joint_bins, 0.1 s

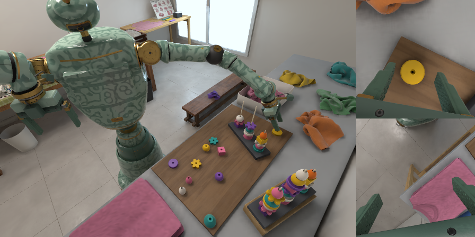R joints 126 32 -97 110 -98 110 -139, 398 -106 370, 0 0 -100, 0 100 0, 110. L joints 28 83 -51 52 108 -37 -160, 370 804 77, 39 36 -85, 69 -72 1, 63. Torso joints 346. Base. Camera 867 227 733, -72 10 -68, 22 97 -9

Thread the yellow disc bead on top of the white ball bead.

128 128 128 128 128 128 128 255 128 127 128 126 128 128 127 145 128 128 128 128
